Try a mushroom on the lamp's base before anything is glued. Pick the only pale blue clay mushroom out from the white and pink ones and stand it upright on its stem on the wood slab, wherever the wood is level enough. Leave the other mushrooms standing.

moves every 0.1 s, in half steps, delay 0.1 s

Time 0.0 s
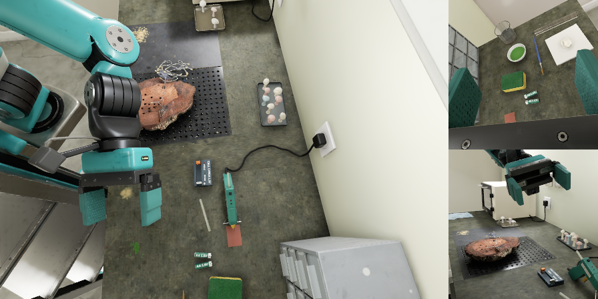C570 R460594254507533406403526502094e408535325

hold
R503502507
R511508516
R525516536502498502500
R538526558503494504500
R550534578505488503500
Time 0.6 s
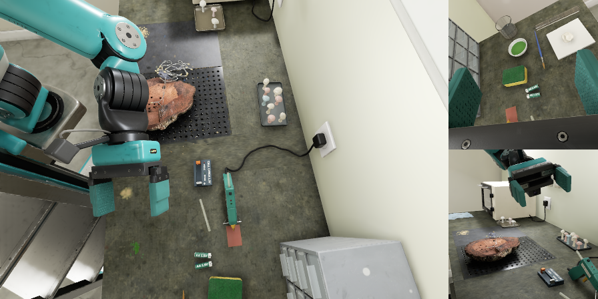C570 R464596259508533406403525501094e411536327

R557540587507484505500
R560542590510480508500
R563542592510478508500
R561542594510478508500
R558542591508480509500
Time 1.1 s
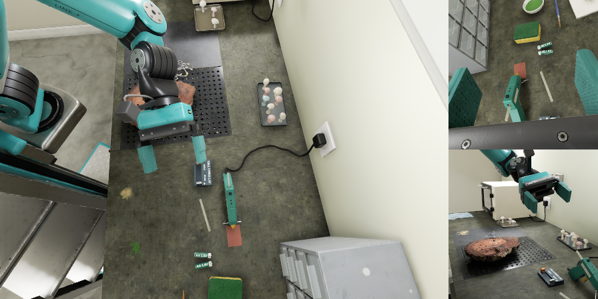C570 R479606282521540411403520487094e418541336

R561542592508480509500
R558540589508480509500
R559540593508478511500
R559540593508480511500
R561542592508480511500
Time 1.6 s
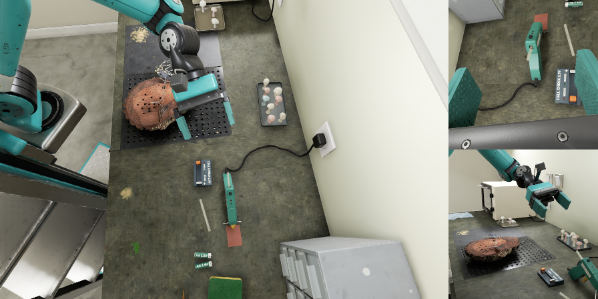C570 R497618309533550420406512469094e426549349

R558542591508480509500
R559542593506478509500
R561540592506478511475
R560542590506478511500
R560540590506480511500
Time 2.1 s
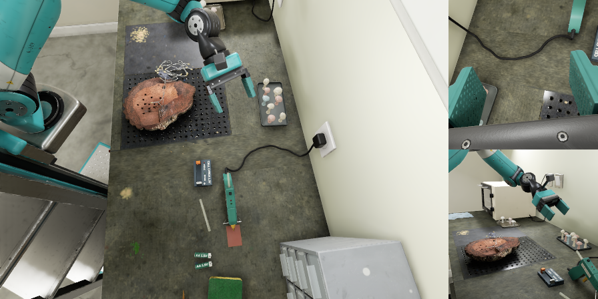C570 R512629333542558430412506452069e434560359

R560542590504480511500
R562542588504478509500
R561540582503482507500
R558536576503486507500
R546530560
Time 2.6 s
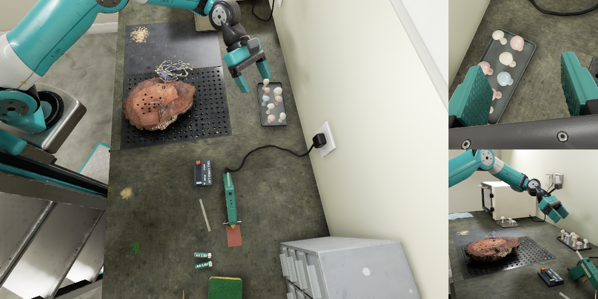C570 R527639353547563438420501440069e440575368

R532520541
R518510521500498500500
R507502507
hold
hold
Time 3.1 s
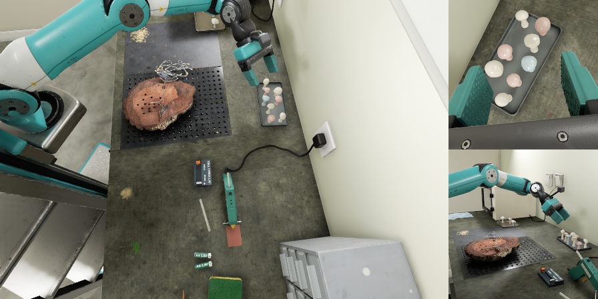C570 R533643360547565440422500438069e444592373

R502500500500500498494
R507504493500500500500
R513510481502500502494
R524524467505500503500
R531536459507500505494
R526546466507500505500
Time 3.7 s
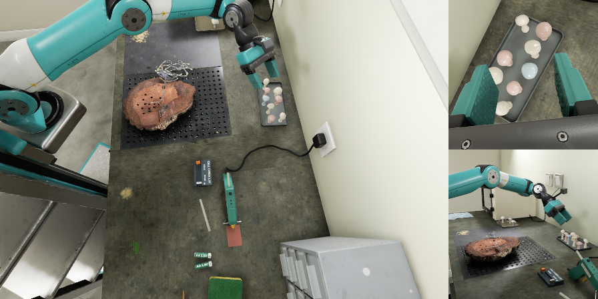C570 R536646356547566441422500438051e448596369

R513542481505500503494
R505534495502500502500
R502528498
R500522500
R500520500
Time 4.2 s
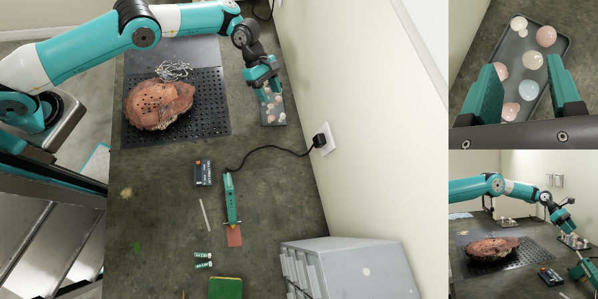C570 R539655352545569444422500438045e450601367

R500520500
R500516500500500500497
R500510500
R500504500
hold
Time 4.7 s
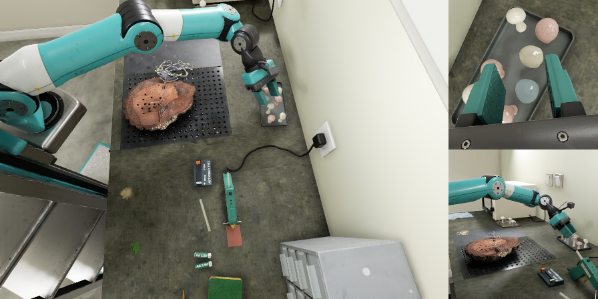C570 R539660352545569444422500438042e450603367

R500498500500500500494
hold
R500500500500500500494
hold
R498500500500500500494
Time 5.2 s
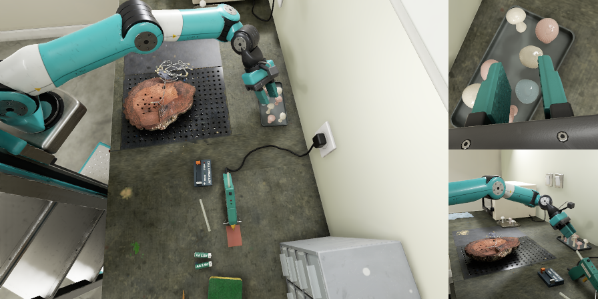C570 R539660352545569444422500438030e450603367

hold
R500500502500500500494
hold
R500500500
hold
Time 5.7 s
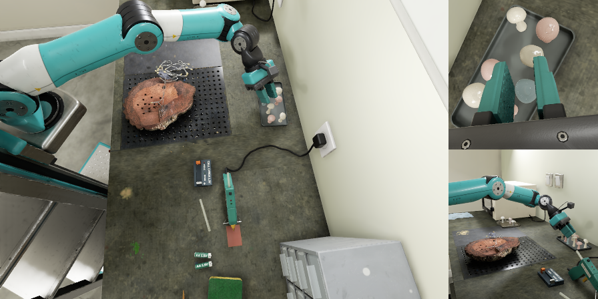C570 R539660352545569444422500438023e450604367

R500500498500500500494
hold
R500500500
R500498500
R500488500
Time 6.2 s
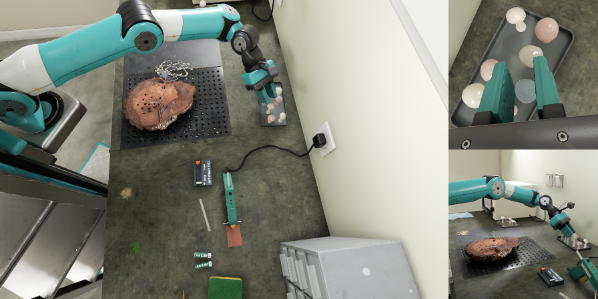C570 R539660352545569444422500438022e450603367

R500472500
R496446501
R490428502
R470428504500498500500
R448442504500496500500
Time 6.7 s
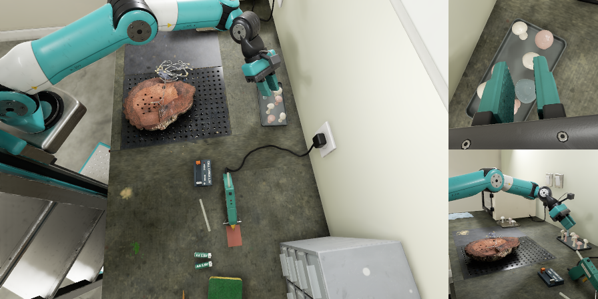C570 R537647353545569444422500437022e447591367

R424454507500496500500
R406470510500496500500
R392484511500494502500
R388490509500494502500
R386496510500494502500
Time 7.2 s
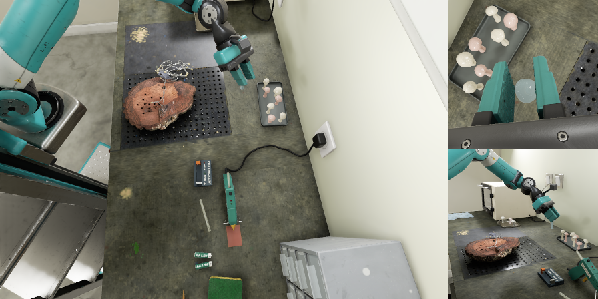C570 R515639355548569446425501434022e435566366

R390502509500494502500
R388506509500494502500
R390508511500494502500
R394510510498494500500
R404514508498496500500
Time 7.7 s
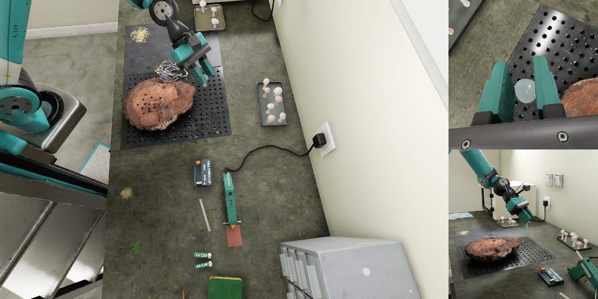C570 R484639358552569450430501429022e415548367

R424514507
R450510506500500502500
R476508503500500502500
hold
hold
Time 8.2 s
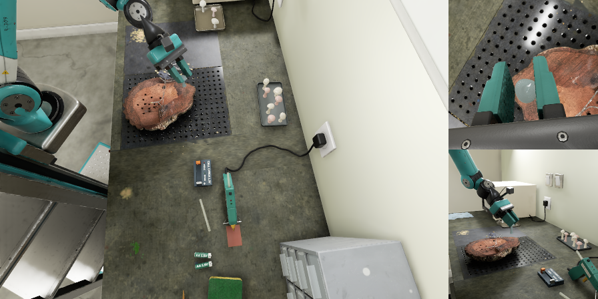C570 R472642359552569450430501428022e410546368

R500510502
R500520502
R500526502
R500528500498500502500
R500524500
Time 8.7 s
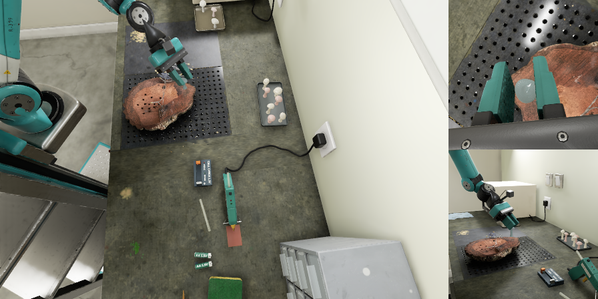C570 R472646359552569450430500428022e411548370

R500516500
R500506500
hold
hold
R500500500500500500526
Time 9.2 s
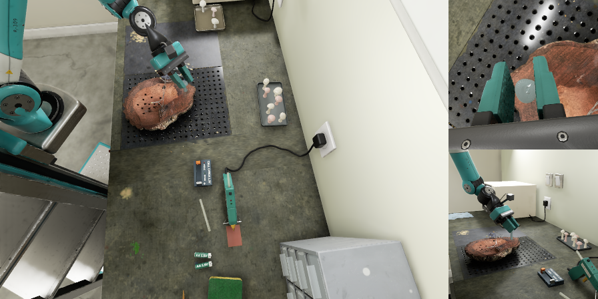C570 R472649359551569450430499428022e413550372

hold
hold
hold
R498494500
R496484503
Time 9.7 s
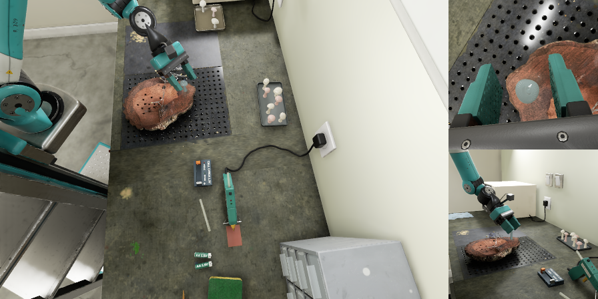C570 R472649359551569450430499428048e413550372

R491464508
R485442515
R476430523
R469428530
R471444528
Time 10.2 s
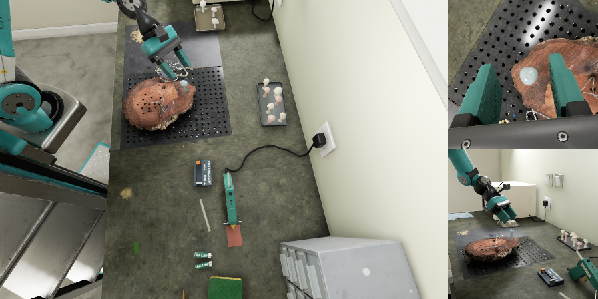C570 R468636363552569450431500428048e406543368

R478460521
R488480512
R495492505
hold
hold
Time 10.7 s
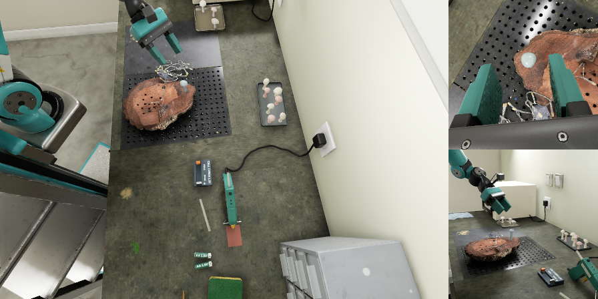C570 R464629367551569450430499428048e399539366

hold
hold
hold
hold
hold
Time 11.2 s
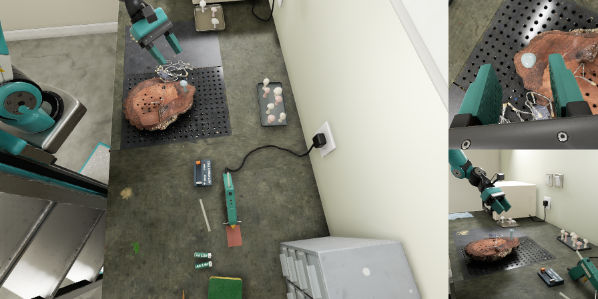C570 R464629367551569450430499428048e399539366

hold
hold
hold
hold
hold
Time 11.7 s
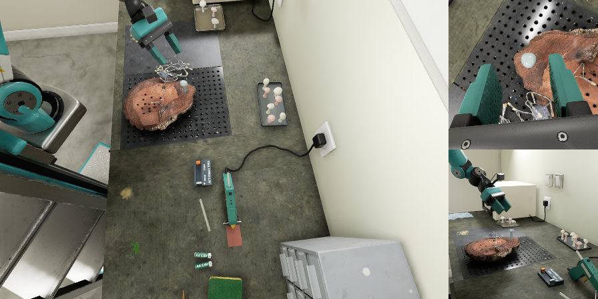C570 R464629367551569450430499428048e399539366

done
